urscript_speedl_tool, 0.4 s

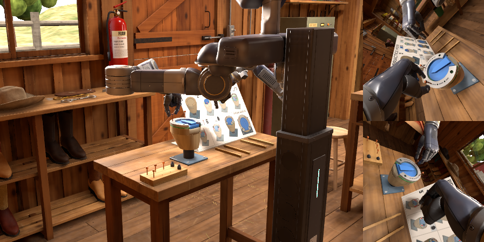R 156 381 1732, -9 99 10, -99 -10 4, 0, tips 21 44 80, 18 48 125, 7 44 74, -10 40 66, -22 39 60. L -42 391 1654, -2 99 16, -74 9 -67, 11, tips 15 -29 125, 15 -66 125, 6 -43 73, -10 -40 66, -21 -39 59. Base. Camera 1394, 0 25 97, 100 1 0

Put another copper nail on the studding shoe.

speedl(in_tool([-0.001, -0.001, 0.000, 0.00, 0.00, 0.00]), a=5) # right
rq_move(255) # right
set_thumb([0.000, 0.000, 0.000]) # right
set_index([0.000, 0.000, 0.000]) # right
set_middle([0.000, 0.000, 0.000]) # right
set_ring([0.000, 0.000, 0.000]) # right
set_little([0.000, 0.000, 0.000]) # right
speedl(in_tool([0.102, 0.156, -0.051, 0.00, 0.00, 0.00]), a=5) # left
rq_move(227) # left
set_thumb([0.000, 0.000, 0.000]) # left
set_index([0.000, 0.000, 0.000]) # left
set_middle([0.000, 0.000, 0.000]) # left
set_ring([0.000, 0.000, 0.000]) # left
set_little([0.000, 0.000, 0.002]) # left
set_base([0.000, 0.000, 0.000])
